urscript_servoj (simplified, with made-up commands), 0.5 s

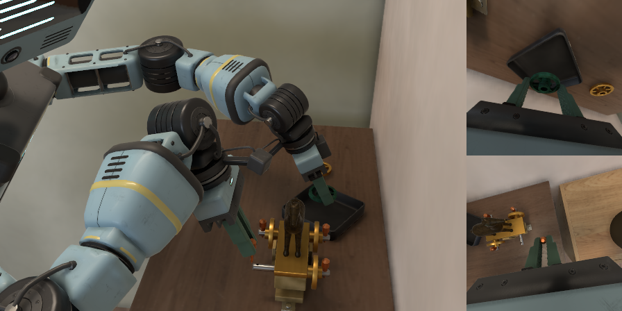R joints 127 45 -69 107 77 -103 -113, 560 -240 191, 42 -7 -91, -16 -99 0, 11. L joints 129 8 -99 55 -99 72 -126, 729 76 68, 42 4 -91, -9 100 0, 56. Torso joints 345. Base. Camera 523 -938 761, 2 86 -51, 100 -3 0
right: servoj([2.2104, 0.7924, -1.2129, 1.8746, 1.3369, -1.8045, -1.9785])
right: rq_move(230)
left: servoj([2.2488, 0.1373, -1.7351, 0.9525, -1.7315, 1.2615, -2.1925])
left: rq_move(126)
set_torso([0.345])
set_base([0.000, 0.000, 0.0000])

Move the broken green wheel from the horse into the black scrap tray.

right: rq_move(240)
left: servoj([2.1934, 0.1490, -1.7569, 0.9689, -1.7712, 1.1964, -2.1617])
left: rq_move(146)
set_base([0.000, 0.000, -0.0001])
